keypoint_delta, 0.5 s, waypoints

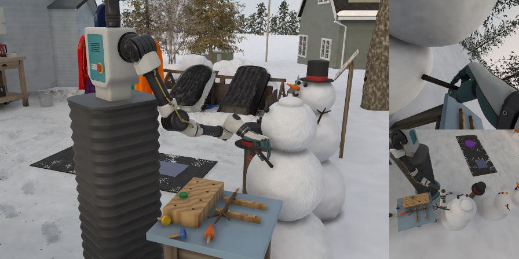R 324 597 1559, 23 90 -37, 88 -35 -32, 2, tips 15 34 124, 17 58 125, 7 45 63, -10 43 55, -22 42 51. Base. Camera 1451, 0 28 96, 100 0 0

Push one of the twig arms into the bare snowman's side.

R496506497497501501505497499t499498500i500502500m500500500r500500500l500500500 B500500500
